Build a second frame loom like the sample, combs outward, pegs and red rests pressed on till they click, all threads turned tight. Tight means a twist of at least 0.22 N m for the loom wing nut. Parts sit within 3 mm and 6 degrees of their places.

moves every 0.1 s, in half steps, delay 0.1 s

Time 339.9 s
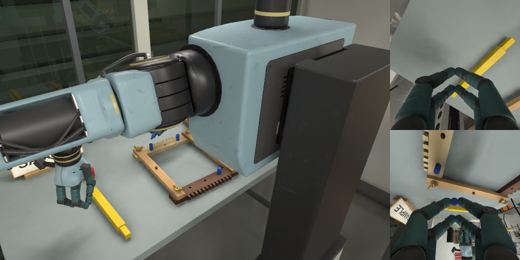C530 R466627470469584455583501445009t518486630i519512631m481507630r481494630e560583480 L427633388500600501518499598000t519506631i519493631m481493630r481506630e428548317

R514496523554460471500
R515496525557460476500
R514496523559460480500
R515498522560460482500
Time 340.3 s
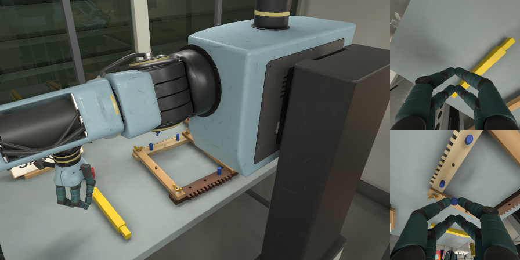C530 R469627475492598480594501466009t518486630i519512631m481507630r481494630e551575482 L427633388500600501518499598000t519506631i519493631m481493630r481506630e428548317

R516498521560462485500
R516498521560462490500
R518498522561462493500
R518504522558462496500
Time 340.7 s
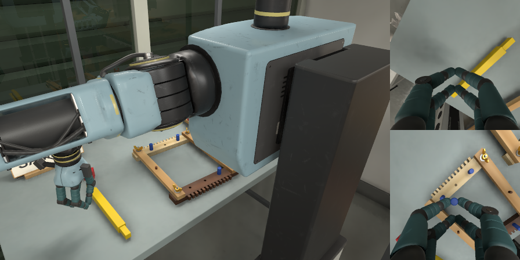C530 R471627480501599515599501489009t518486630i519512631m481507630r481494630e547570483 L427633388500600501518499598000t519506631i519493631m481493630r481506630e428548317

R515526516547468497500
R512550511534478499500
R509574505
R506584503508494500500
